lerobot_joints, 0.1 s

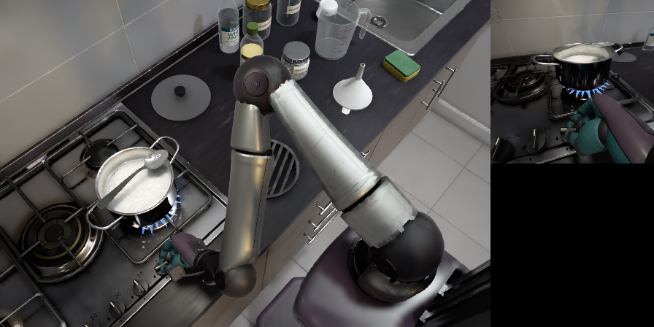R joints 2 72 52 129 34 -81 9, 413 272 27, 31 54 -78, 87 -50 0, 0, tips 14 38 123, 16 56 125, 6 44 67, -9 40 59, -21 40 54. Torso joints 786. Camera 91 348 935, 35 -37 -86, -72 -70 1
{"j1.pos": 2.3, "j2.pos": 71.8, "j3.pos": 51.8, "j4.pos": 129.2, "j5.pos": 34.0, "j6.pos": -80.6, "j7.pos": 8.7, "grip.pos": 0, "thumb_x.pos": 13.6, "thumb_y.pos": 38.3, "thumb_z.pos": 123.0, "index_x.pos": 16.1, "index_y.pos": 56.0, "index_z.pos": 125.4, "middle_x.pos": 6.2, "middle_y.pos": 43.8, "middle_z.pos": 67.4, "ring_x.pos": -9.4, "ring_y.pos": 40.1, "ring_z.pos": 59.2, "little_x.pos": -21.1, "little_y.pos": 39.7, "little_z.pos": 53.8, "t1.pos": 786.3}

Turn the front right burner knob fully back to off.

{"j1.pos": -3.5, "j2.pos": 76.1, "j3.pos": 56.5, "j4.pos": 124.2, "j5.pos": 46.9, "j6.pos": -93.4, "j7.pos": 15.2, "grip.pos": 0, "thumb_x.pos": 20.9, "thumb_y.pos": 75.0, "thumb_z.pos": 101.4, "index_x.pos": 25.3, "index_y.pos": 16.8, "index_z.pos": 100.3, "middle_x.pos": 6.2, "middle_y.pos": 43.7, "middle_z.pos": 65.2, "ring_x.pos": -9.9, "ring_y.pos": 40.7, "ring_z.pos": 57.1, "little_x.pos": -20.9, "little_y.pos": 40.5, "little_z.pos": 52.1, "t1.pos": 785.7}
